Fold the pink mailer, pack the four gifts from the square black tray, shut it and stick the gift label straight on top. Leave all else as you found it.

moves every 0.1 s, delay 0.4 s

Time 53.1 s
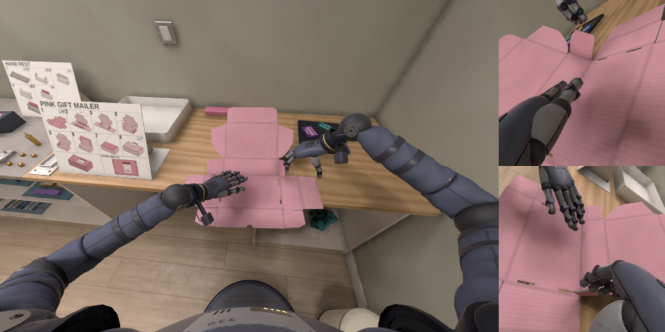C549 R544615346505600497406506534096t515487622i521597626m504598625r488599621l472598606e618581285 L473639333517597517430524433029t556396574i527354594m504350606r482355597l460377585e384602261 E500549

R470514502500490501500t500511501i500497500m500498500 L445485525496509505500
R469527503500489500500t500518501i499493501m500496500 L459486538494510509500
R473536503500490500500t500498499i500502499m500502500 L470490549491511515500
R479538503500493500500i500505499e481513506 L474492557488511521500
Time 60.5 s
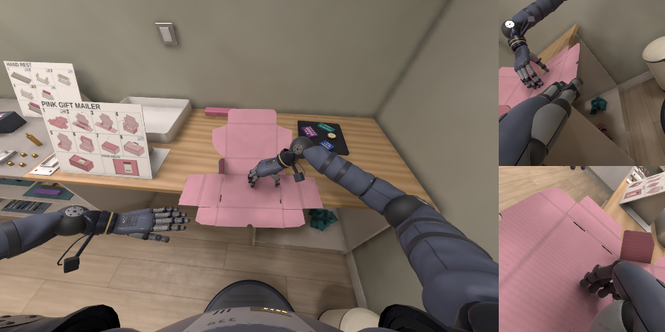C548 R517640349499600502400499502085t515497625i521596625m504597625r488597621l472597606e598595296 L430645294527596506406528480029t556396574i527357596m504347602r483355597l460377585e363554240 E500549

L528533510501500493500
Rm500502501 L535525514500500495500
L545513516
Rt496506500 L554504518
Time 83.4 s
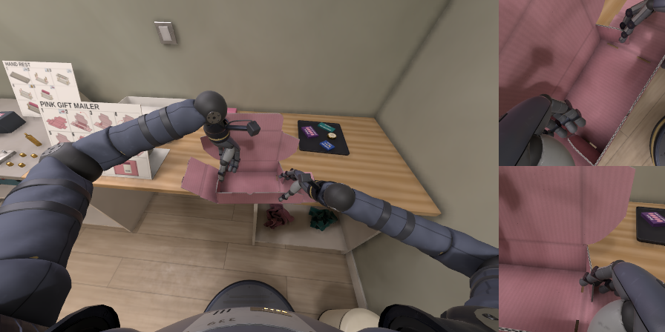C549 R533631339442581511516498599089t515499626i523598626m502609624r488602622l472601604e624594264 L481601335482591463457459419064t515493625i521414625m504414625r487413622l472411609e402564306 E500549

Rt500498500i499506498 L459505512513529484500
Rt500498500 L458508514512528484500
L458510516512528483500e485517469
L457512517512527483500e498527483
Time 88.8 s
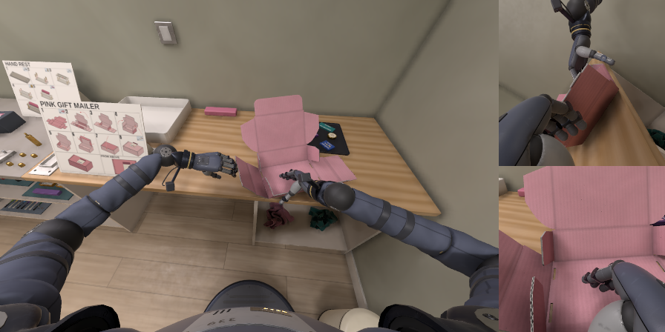C549 R533632339442581511516499599096t515487622i521604625m504607625r488608622l472605602e624594264 L479629351542587527409539514052t515487624i521421625m504420625r487420622l472417609e391597280 E500549

L498504499510496508500t500496500i500505500m500505500r500505500l500504500
L498504499509497507500t500496500i500505500m500505500r500505500l500504500
L498503499508498505500t500496500i500505500m500505500r500505500l500505500
L499502499505499503500t500496500i500505500m500505500r500505500l500505500e497497499
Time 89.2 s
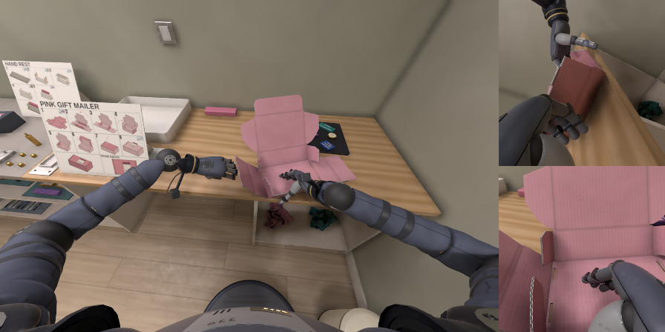C549 R533632339442581511516499599096t515487622i521604625m504607625r488608622l472605602e624594264 L478631351528586543404524514040t515482624i521427625m504427625r487426622l472423609e388595279 E500549

Lt500496500i500505500m500505500r500505500l500505500
Lt500496500i500505500m500505500r500505500l500505500
Lt500496500i500505500m500505500r500505500l500505500
Lt500496500i500505500m500505500r500505500l500506500
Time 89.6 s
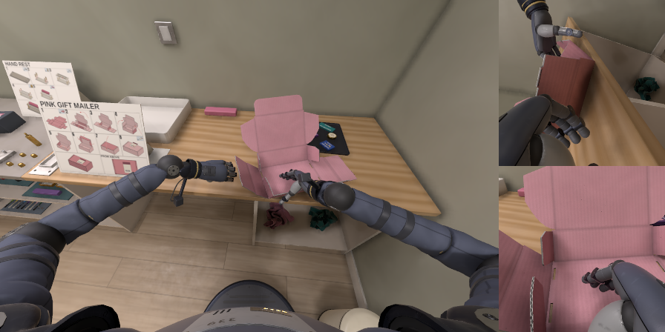C549 R532632339442581511516499599096t515487622i521604625m504607625r488608622l472605602e624594264 L477633351518582554402513513030t515478624i521433625m504433625r488433622l472428609e387594277 E500549

Lt500495500i500505500m500505500r500505500l500506500
Lt500495500i500505500m500505500r500505500l501506500
L500501499501500501500t500495500i500505500m500505500r500506500l501506500
L499502499504499503500t500495500i500505500m500505500r500506500l500506500
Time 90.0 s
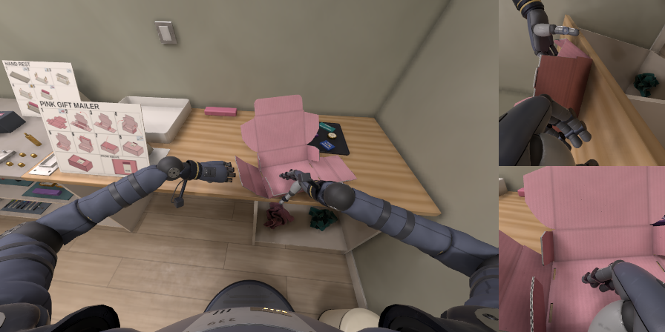C549 R532631339442581511516499599096t515487622i521604625m504607625r488608622l472605602e624594264 L477633351517582555402512513019t515473624i521439625m504439625r487439622l472434609e386593278 E500549

L497504499507498505500t500495500i500505500m500505500l500506500
L496504500508497507500t499495500
L496504500509497507500t499495500
L497503499509498506500t500495500
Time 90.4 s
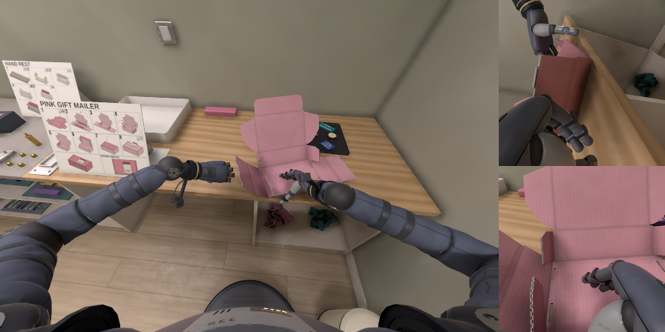C549 R533631339442581511516499599096t515487622i521604625m504607625r488608622l472605602e624594264 L477633351516581556401511513007t515468624i521445626m504445625r487446622l473442609e386593277 E500549

L497501499508499505500t500495500
L497499500506499504500t501494498i500504498m500502499
L497498500505500503500t502481492i499511495m500505497
L498497500503500502500
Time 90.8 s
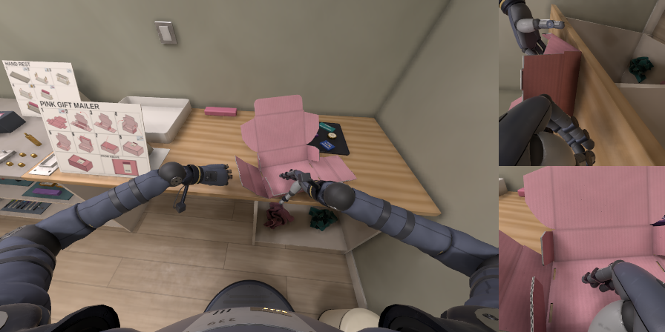C549 R533631339442581511516499599096t515487622i521604625m504607625r488608622l472605602e624594264 L475634351507576565400502510000t515462624i521449626m504449625r487449622l472447609e386595276 E500549

L499497500502500501500t501491497i499506498m500502499
L500497500t501499499i500502499m500500501
L500497500i500502499
L500497500t501499499
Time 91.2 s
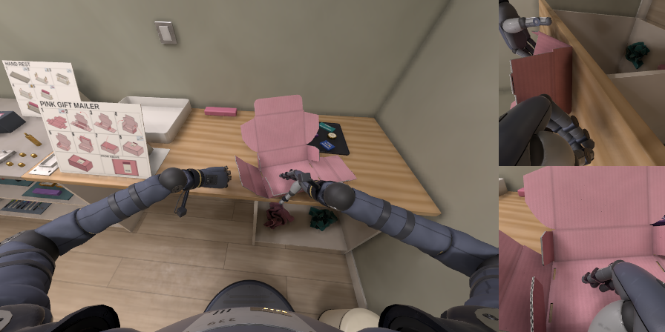C549 R533631339442581511516499599096t515487622i521604625m504607625r488608622l472605602e624594264 L474634351502569572401494508000t514457623i521449625m504451624r487449622l473447609e385596273 E500549

L500497500m500501499
hold
hold
R500488500t500501501i500498501m500499501r500497500l500498501 L494493492
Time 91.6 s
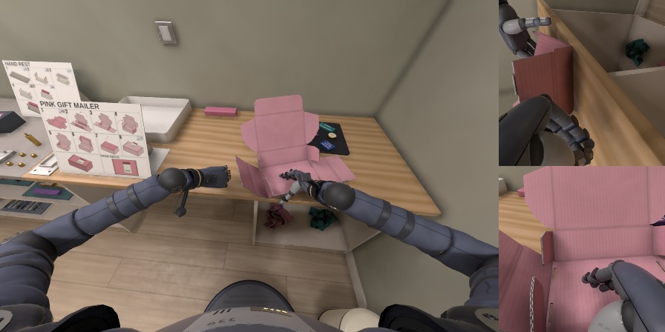C549 R533631339442581511516499599096t515487622i521604625m504607625r488608622l472605602e624594264 L474633351502568573401494508000t515459623i521449625m504450625r487449622l473447609e385596274 E500549

R500477500t500509502i500495501m500490501r500489500l501492504 L488485485t500503500i500497501m500495501r500495501l499495501
R500471499t500511502m500489500l500496502 L485481480t500517502i501481503m500482503r499481502l497483503
R500472500500499499500t500506502i500496500m500496500r500495500l500497502 L485481479t500531502i501471502m500471502r500470501l498473502
R502479503500496497500t500504501i500497500m500497500r500498500 L489483480499500500500t500530501i499473500m500471500r500471499l502477500
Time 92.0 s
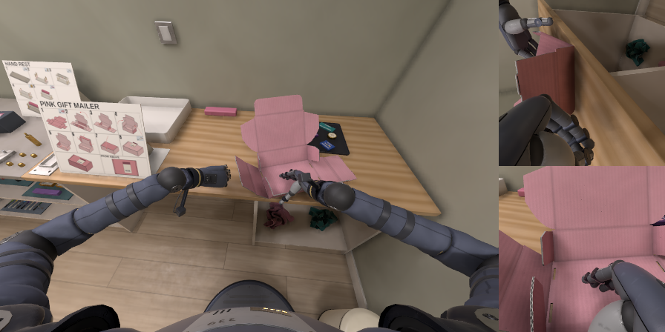C549 R533631339442581511516499599096t515487622i521604625m504607625r488608622l472605602e624594264 L474632351502568573401494508000t515459623i521449625m504451625r487449622l473447609e385595274 E500549

R505488507501492494500 L494485483499499500500i499482497l502482497
R510494515503485488500t500500499 L497488485497497499500i499490498m500489499l502490497
R514495521505477483500t500497500i500501500m500500499 L499490486495496499500i500495499m500495499
R516495524505473480500t500505501i500496500m500498500 L500491488494494499500l500494498
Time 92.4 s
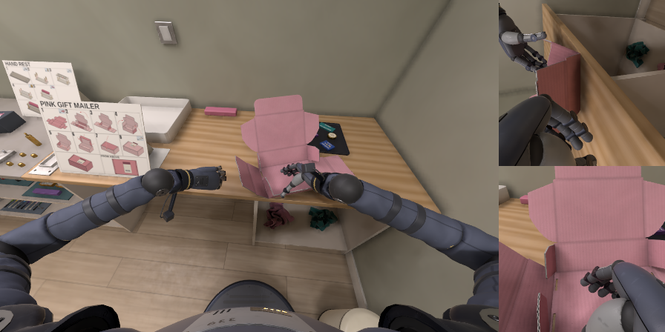C549 R533620339443581510515498599088t515496625i521598626m504599626r488598622l472597606e626589267 L467624343502568573401494508037t515480626i522427628m504429627r487426624l470425612e377588267 E500549

R516496523505472480500t500502500i500499500m500500499 L501492489494493498500l500497499
R515497522506471481500t500507501i500498500m500498500 L501493490493493498500
R516498522506470481500t501515501i500493501m500495500 L501493490491492498500l499497499
R516498521506469483500t500498499i500501500m500501501 L502493489490490497500l499497499
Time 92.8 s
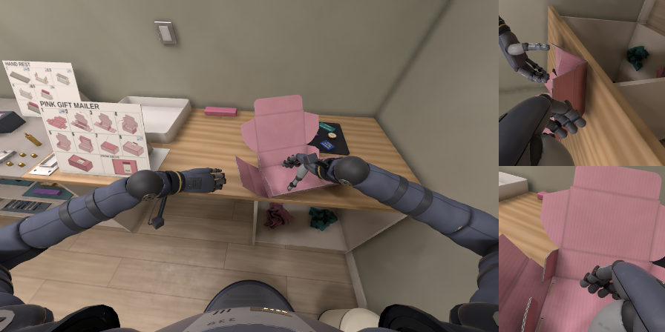C549 R538617346458591501488493599087t515495625i521597626m504596625r488597622l472597606e626581274 L466619336499572569400495504064t514493625i521414626m504414625r487413622l473416610e375586265 E500549

R516498520506468485500t500499500i500499500m500500501 L502493489488488497500l499495499
R515500517505468490500t500490498i500505499m500503500 L503491488485485496500
R514502515503467495500 L504491486483483496500l499497499
R513507512502466498500 L504491486483483495500l499498499
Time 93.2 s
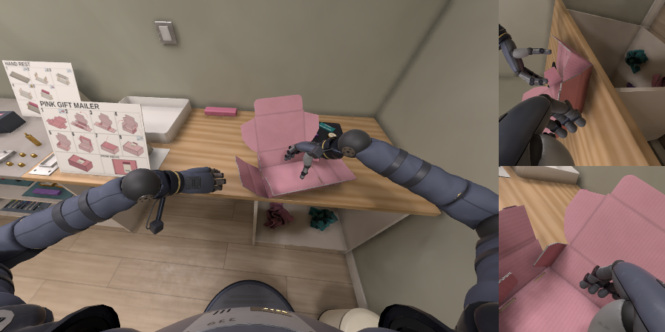C549 R546616355486599497446495584070t515507626i521591626m504593625r488597622l472597606e623576282 L466616331494580560400498493065t514494625i521414626m504413625r487413622l474416611e376586266 E500549

R511513509501465499500 L503492488483483495500l499498499
R509518507500466499500 L502493489483483496500
R507521507500468500500e477504520 L502494489483483496500
R505524505501476500500 L502494489484484496500
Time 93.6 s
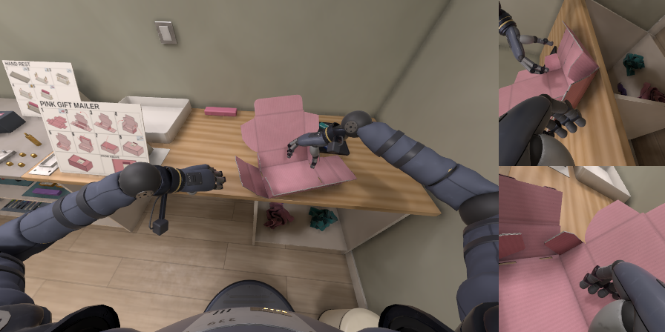C549 R552617362499600499413500549082t515498625i521595626m504596625r488597622l472597606e618576288 L467613325488591539404500470065t514494625i521414626m504413625r487413622l473414610e379588271 E500549

R503525502501485500500 L502494490485486496500l499495499
R501530500500491499500 L502495491488489497500
R500532500500495499500 L502496492491491498500l500497499
R500528500 L501498496495495499500
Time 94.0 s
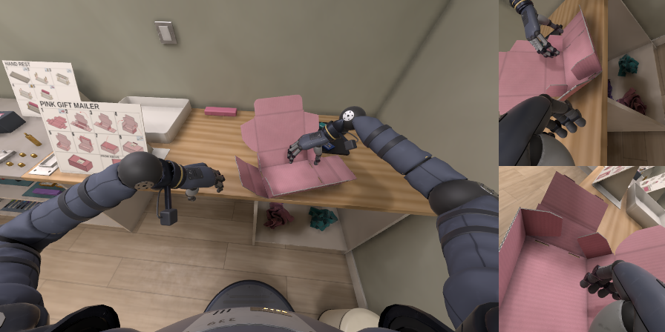C549 R556624365500600499400500507083t515497624i521596626m504596625r488597622l472597606e611578295 L468611319488598515413496450065t514494625i521414626m504413625r487413622l473415610e382589275 E500549

R500522500 L500499499
R500515500
R501516499
R502516499m499502501
